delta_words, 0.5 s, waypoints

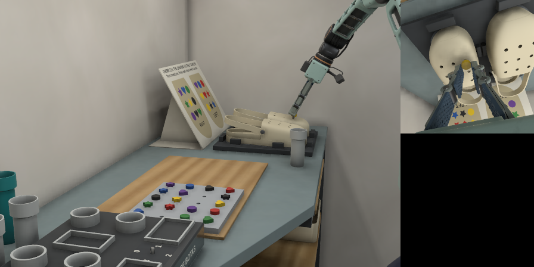R 329 284 1691, -44 89 13, -28 1 -96, 19. Base. Camera 401, 0 21 98, 100 0 0

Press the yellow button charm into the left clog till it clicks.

R left 2 down 9 tipaway 0 close 10
